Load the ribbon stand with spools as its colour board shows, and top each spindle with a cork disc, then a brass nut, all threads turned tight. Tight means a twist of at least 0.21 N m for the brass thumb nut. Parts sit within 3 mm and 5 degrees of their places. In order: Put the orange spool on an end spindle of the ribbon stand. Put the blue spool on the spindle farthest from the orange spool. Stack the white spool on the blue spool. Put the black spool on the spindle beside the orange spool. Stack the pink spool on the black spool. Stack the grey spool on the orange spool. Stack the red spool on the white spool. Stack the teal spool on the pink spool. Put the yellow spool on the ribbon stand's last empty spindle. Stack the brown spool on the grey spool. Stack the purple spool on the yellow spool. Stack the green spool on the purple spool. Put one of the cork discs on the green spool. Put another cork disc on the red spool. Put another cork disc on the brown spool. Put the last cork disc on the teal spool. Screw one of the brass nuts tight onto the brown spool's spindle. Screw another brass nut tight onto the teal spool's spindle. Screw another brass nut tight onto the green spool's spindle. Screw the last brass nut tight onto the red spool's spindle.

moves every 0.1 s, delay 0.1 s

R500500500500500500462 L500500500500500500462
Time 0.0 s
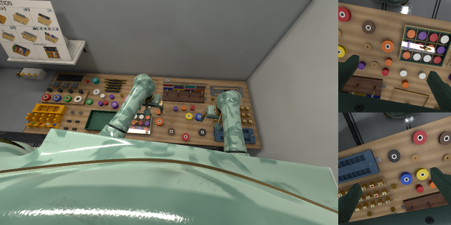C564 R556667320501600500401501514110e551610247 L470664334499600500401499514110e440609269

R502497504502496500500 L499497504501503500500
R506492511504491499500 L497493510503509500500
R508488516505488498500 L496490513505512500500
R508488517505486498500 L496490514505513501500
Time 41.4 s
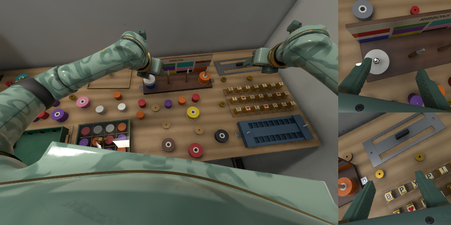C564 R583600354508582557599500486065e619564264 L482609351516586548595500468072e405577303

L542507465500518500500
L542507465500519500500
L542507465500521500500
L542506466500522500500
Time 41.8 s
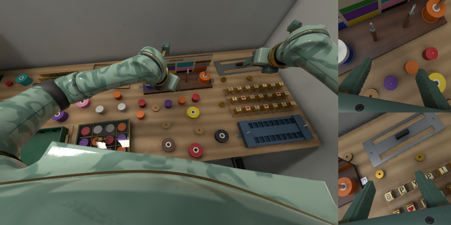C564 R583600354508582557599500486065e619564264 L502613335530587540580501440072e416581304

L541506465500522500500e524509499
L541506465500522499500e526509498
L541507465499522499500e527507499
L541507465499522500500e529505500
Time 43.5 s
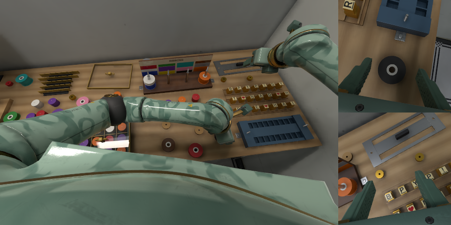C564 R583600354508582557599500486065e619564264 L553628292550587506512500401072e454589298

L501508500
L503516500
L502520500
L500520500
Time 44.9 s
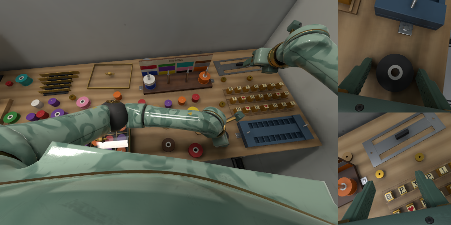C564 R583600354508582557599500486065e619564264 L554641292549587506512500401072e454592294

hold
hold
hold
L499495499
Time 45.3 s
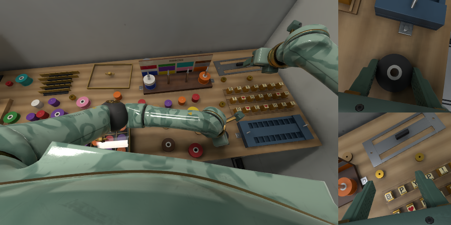C564 R583600354508582557599500486065e619564264 L554641292549587506512500401053e454592294

L499487499500500500495
L497477505500498500500
L491470515500494500500e494494509
L485471527500487500500e489495509
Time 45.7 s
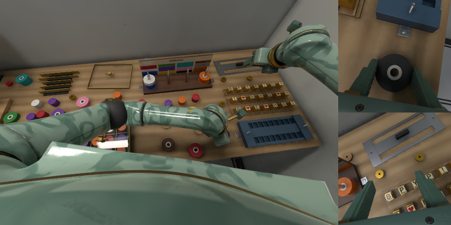C564 R583600354508582557599500486065e619564264 L553635293550587507513500401053e454591296

L479477537500479500500e486497507
L476482541500474500500
L477485540501472500500
L478486538501471500500
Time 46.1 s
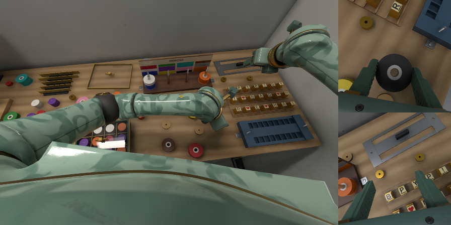C564 R583600354508582557599500486065e619564264 L545625307546587520540499409053e448589299

L478487536500471500500
L478487536500471501500
L478487536501470501500e506501498
L478486535501470500500e507501497
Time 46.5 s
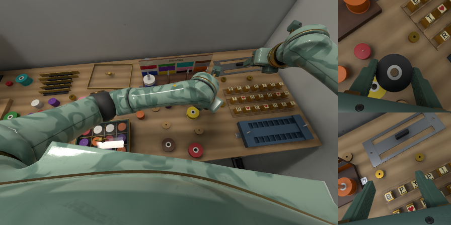C564 R583600354508582557599500486065e619564264 L534618326531587539579500438053e447589300

L476486536500471500500e508499499
L475485538500472501500
L474485539501474501500
L478486533501479500500
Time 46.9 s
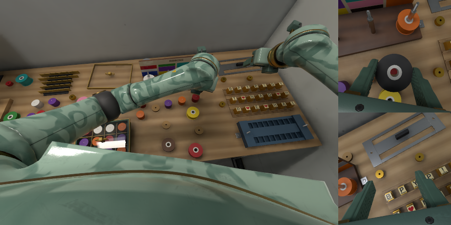C564 R583600354508582557599500486065e619564264 L523612342512587548597500477053e450587301

L484489524500486500500
L491494514500493500500
L496497506
hold
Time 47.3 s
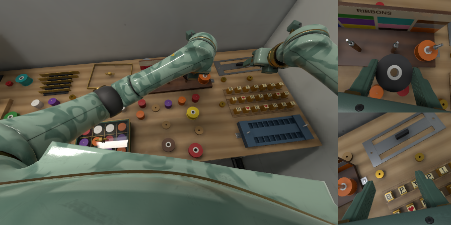C564 R583600354508582557599500486065e619564264 L517609351503587549600500494053e451585302

hold
hold
hold
L501502515
L502504529
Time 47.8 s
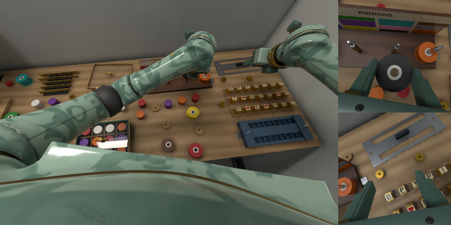C564 R583600354508582557599500486065e619564264 L517609354503587550600500494053e451584304

L502503531
L502503525501500500500
L501508514
L501515504
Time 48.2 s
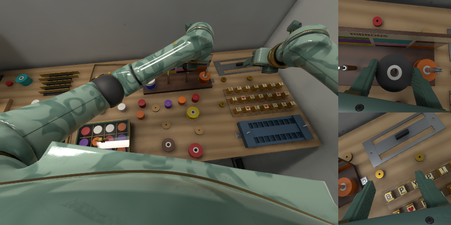C564 R583600354508582557599500486065e619564264 L518612364502587550600500495053e452579307

L499523500
L499529500
L500532500
L500532500
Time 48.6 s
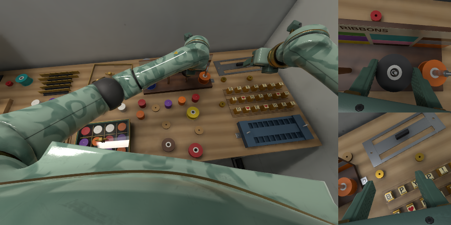C564 R583600354508582557599500486065e619564264 L518624365502586550600500495053e452581305

L500532499
L500530499
L500521500
L499511500
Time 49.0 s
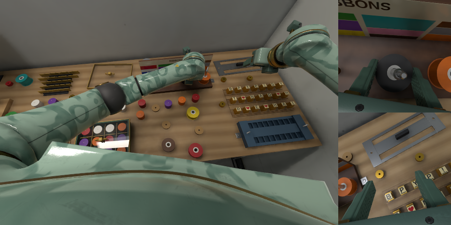C564 R583600354508582557599500486065e619564264 L518636364502586550600500494053e453584303

hold
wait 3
L500500499
hold
hold
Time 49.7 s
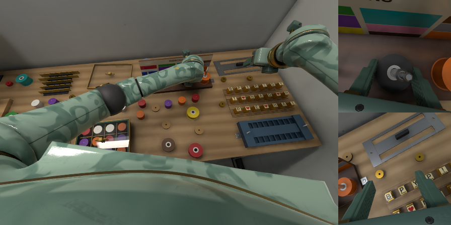C564 R583600354508582557599500486065e619564264 L518637364503586550600500494053e453584303

hold
L500500499500500500519
L500499499
hold
hold
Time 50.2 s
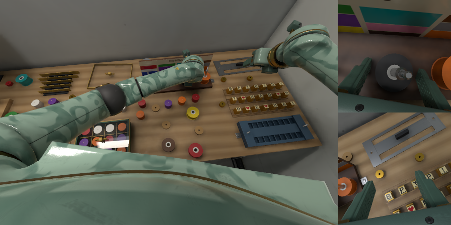C564 R583600354508582557599500486065e619564264 L518637364503586550600500494072e453584303

L500494500
L500485500
L500472499
L500458499
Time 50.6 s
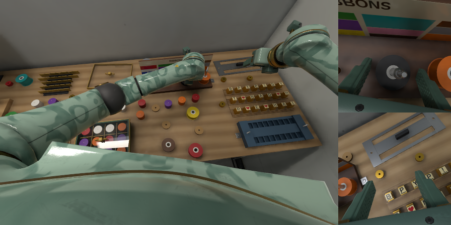C564 R583600354508582557599500486065e619564264 L518631364503586550600500494072e452583304

L499449499
L499445500
L490449500500498500500
L475459501500496500500
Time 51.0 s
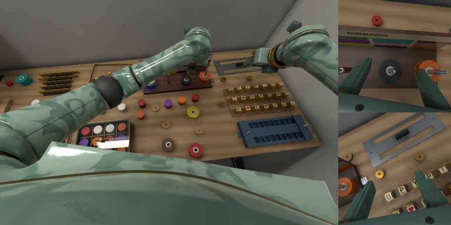C564 R583600354508582557599500486065e619564264 L517611364503586550600500495072e452580307

L459476502500493500500
L449494502499490500500
L444505502499487501500
L443510502500485501500
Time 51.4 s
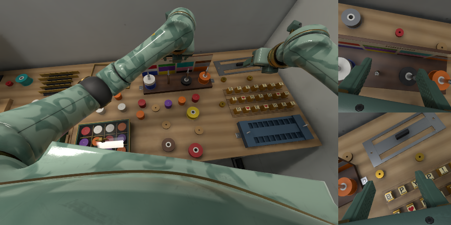C564 R583600354508582557599500486065e619564264 L496603365496587550600500509072e439583306

L444511500500484500500
L443511498500482500500
L443510496500481501500
L443510492499480501500
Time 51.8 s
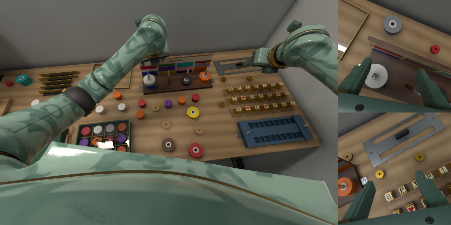C564 R583600354508582557599500486065e619564264 L474607365485586548595499531072e429587303

L444510489499480500500
L444510486500481500500e477513478
L445510483500481501500
L446510481500481501500
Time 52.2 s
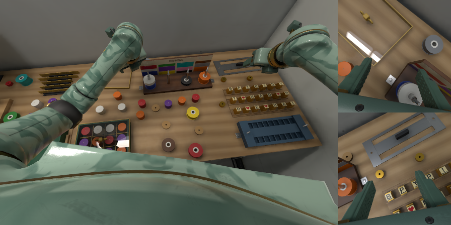C564 R583600354508582557599500486065e619564264 L450611360472587542583499556072e417592294

L447510479499482500500
L447509477499483500500
L448509475499484501500
L449509474500484501500
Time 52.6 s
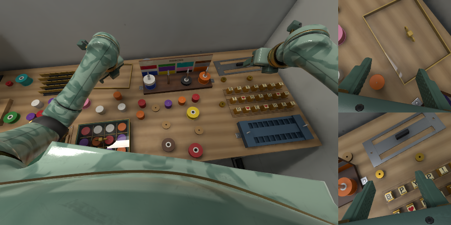C564 R583600354508582557599500486065e619564264 L425616349462587532563500577072e404596280

L449509474500484500500
L449509474499485500500
L451512475499488500500
L454517476499489500500
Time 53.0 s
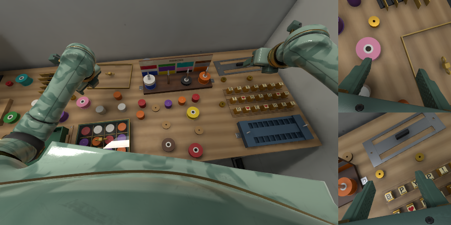C564 R583600354508582557599500486065e619564264 L406619339456587524548499588072e394595271

L464520481500492501500
L480521489
L492516496
L498508499
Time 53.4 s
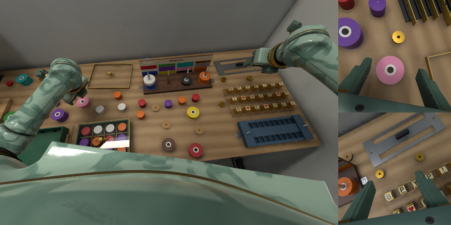C564 R583600354508582557599500486065e619564264 L393628333454586520540500592072e383589259

hold
hold
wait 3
L501499500
hold
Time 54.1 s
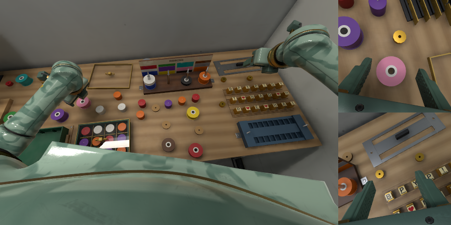C564 R583600354508582557599500486065e619564264 L393629333454586520540500592072e383590259

hold
hold
L499507499
L498515499
L498520499
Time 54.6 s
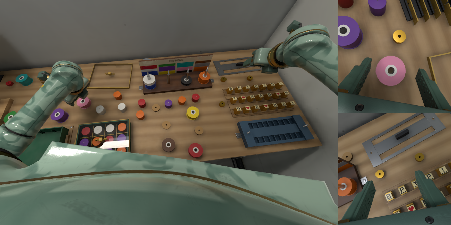C564 R583600354508582557599500486065e619564264 L393631333454586520540500592072e383590259

L499522499
L500518499
L500512500
L500506500
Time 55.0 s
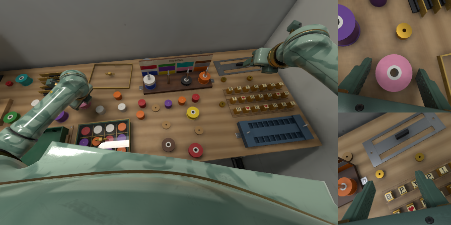C564 R583600354508582557599500486065e619564264 L392639332454586520540500592072e383590258

hold
hold
hold
L500499500500500500478
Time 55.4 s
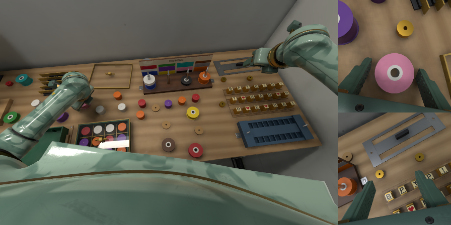C564 R583600354508582557599500486065e619564264 L392640332454586520540500592072e383590258

hold
hold
L500500499500500500494
L500495499500500500493
L500485499500500500504e501501500
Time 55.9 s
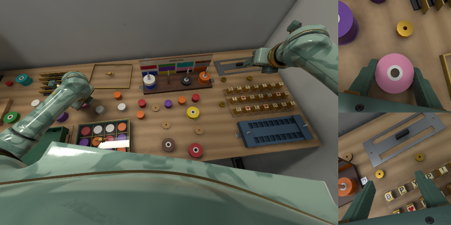C564 R583600354508582557599500486065e619564264 L392640332454586520540500592054e383590258

L503473501
L510461504500501500500
L522461509500503500500
L536472515500507500500
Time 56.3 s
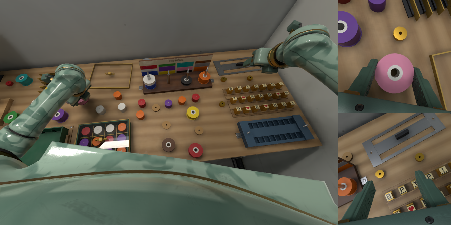C564 R583600354508582557599500486065e619564264 L394629333454586521540499591054e385591260

L546481520500510500500
L549486522500512500500e535514528
L550487522500514500500
L550487521500515500500
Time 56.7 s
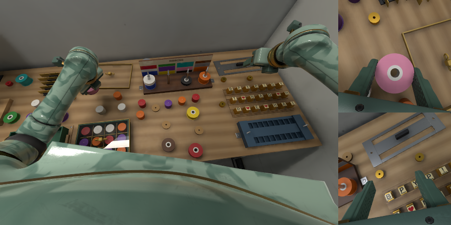C564 R583600354508582557599500486065e619564264 L415619342458587527554500584054e401598274

L550487520501515500500
L551487519501516500500
L552487517500517500500
L552487515500518499500
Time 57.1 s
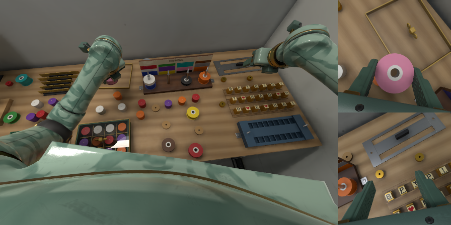C564 R583600354508582557599500486065e619564264 L437614351465586536572501569054e414597285

L552486512500518499500
L552486510500518500500
L554486507501519500500
L554486504501519499500
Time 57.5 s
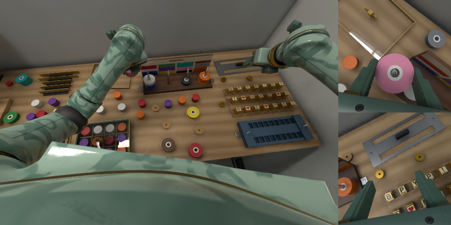C564 R583600354508582557599500486065e619564264 L460608357476586544588501547054e424593295

L554486501500519499500
L554485499500518499500
L553485496500517499500
L553485493500516499500
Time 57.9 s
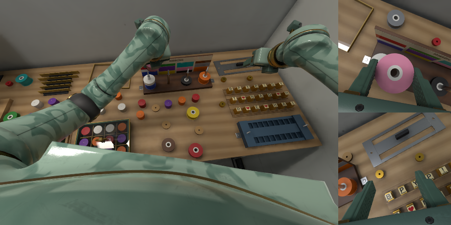C564 R583600354508582557599500486065e619564264 L484602357489586549598500521054e436588301

L553486492500514500500
L553487492500513500500
L549498493500510499500
L539517494500507499500
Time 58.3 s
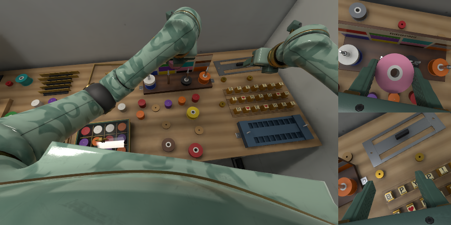C564 R583600354508582557599500486065e619564264 L508597354499587550600501500054e450582305

L525527496500504499500
L511527498500502499500
L502519499
L499509499
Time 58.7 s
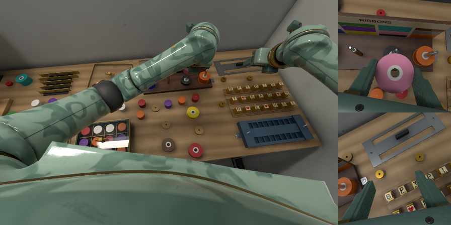C564 R583600354508582557599500486065e619564264 L517607353502587550600500495054e451583304

L499502499
hold
hold
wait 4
L500502513
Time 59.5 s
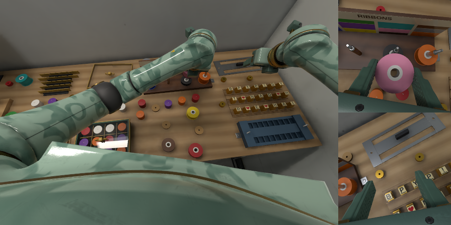C564 R583600354508582557599500486065e619564264 L517608353503587550600500495054e451583304

L501504526
L502504528
L502503522
L501508512
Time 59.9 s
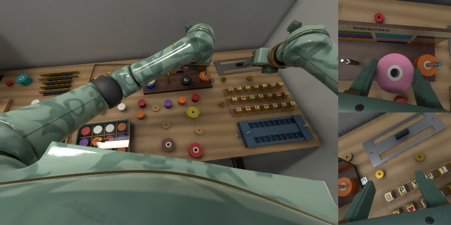C564 R583600354508582557599500486065e619564264 L517610361502587549600500495054e452579307

L499514504
L499520500
L500523500
L500526499
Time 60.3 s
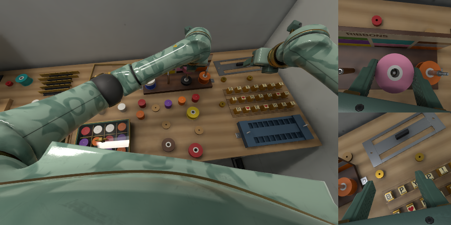C564 R583600354508582557599500486065e619564264 L518617365503587550600500495054e452580307

L500526499
L499526500
L499524500
L499518500
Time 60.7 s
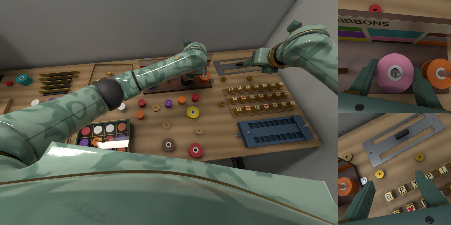C564 R583600354508582557599500486065e619564264 L518629365503587550600500494054e452582305

L499511500
hold
hold
hold
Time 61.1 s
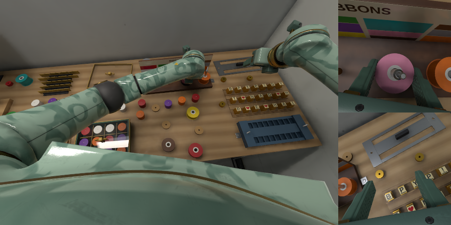C564 R583600354508582557599500486065e619564264 L518633365503587550600500494054e452583305

L499501500500500500511
hold
L499500500
hold
L501494499
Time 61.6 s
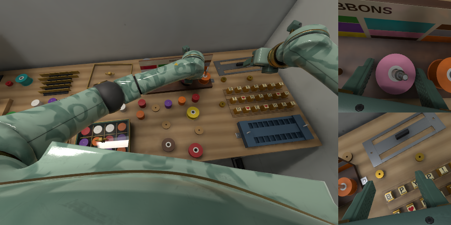C564 R583600354508582557599500486065e619564264 L517633365503587550600500494065e452583304

L500487499
L500476499
L500464500
L500457500
